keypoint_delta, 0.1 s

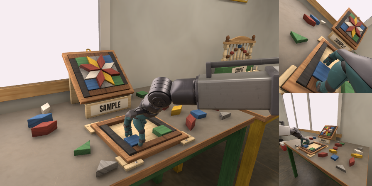R -2 398 642, 1 100 0, -56 1 83, 59, tips 15 9 122, 24 83 123, 7 83 123, -8 29 66, -18 31 58. Base. Camera 1281, 2 34 94, 100 -5 0

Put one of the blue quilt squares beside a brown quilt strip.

R498489497508500490493499512t501493499i500506500m500507500r499501505l500501509 B500500500
